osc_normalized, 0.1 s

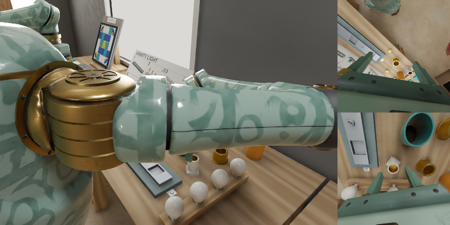R 414 -292 885, 1 -1 -100, 96 -27 1, 60. L 440 240 1029, 0 0 -100, 0 100 0, 110. Base. Camera -101 -407 1298, 82 33 -48, 38 -92 2

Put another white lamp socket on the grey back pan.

[0.002, 0.006, -0.065, 0.000, 0.000, 0.000, -0.10, 0.000, 0.000, 0.000, 0.000, 0.000, 0.000, -1.00, 0.000, 0.000, 0.000]
